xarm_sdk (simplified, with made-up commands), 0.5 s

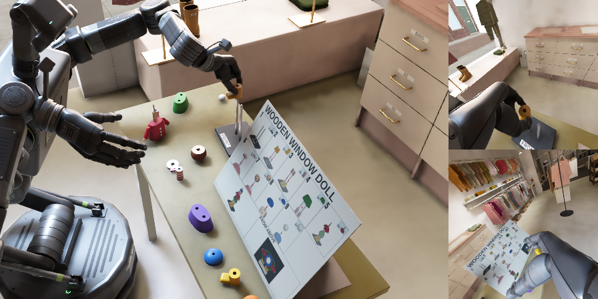R 421 -256 352, 70 52 -49, 58 -81 -3, 96, tips 15 -12 123, 21 106 124, 4 106 125, -13 107 122, -28 104 102. L 647 127 199, 45 -16 -88, -32 -95 0, 12, tips 15 -27 124, 16 -64 126, 7 -45 63, -10 -43 56, -22 -41 51. Base. Camera 647 -947 982, -2 72 -70, 100 4 1
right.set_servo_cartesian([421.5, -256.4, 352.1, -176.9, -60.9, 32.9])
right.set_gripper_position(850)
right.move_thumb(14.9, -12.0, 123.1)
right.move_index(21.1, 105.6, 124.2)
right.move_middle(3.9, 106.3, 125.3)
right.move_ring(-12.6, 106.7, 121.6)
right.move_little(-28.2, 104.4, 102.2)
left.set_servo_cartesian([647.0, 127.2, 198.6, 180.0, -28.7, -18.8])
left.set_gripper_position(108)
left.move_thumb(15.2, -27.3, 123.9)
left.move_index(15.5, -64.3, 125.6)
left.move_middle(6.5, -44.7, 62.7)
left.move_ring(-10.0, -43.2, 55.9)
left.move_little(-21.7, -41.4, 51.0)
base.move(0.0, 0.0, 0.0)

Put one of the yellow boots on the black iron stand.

right.set_servo_cartesian([421.4, -256.3, 352.2, -177.1, -60.9, 33.0])
left.set_servo_cartesian([649.1, 127.4, 177.6, 180.2, -27.1, -20.4])
left.set_gripper_position(0)
left.move_thumb(16.0, -36.1, 121.7)
left.move_index(16.9, -56.0, 123.1)
left.move_middle(6.5, -44.7, 62.6)
left.move_ring(-10.2, -43.5, 55.6)
left.move_little(-21.3, -41.4, 51.0)
base.move(0.0, -0.2, 0.0)
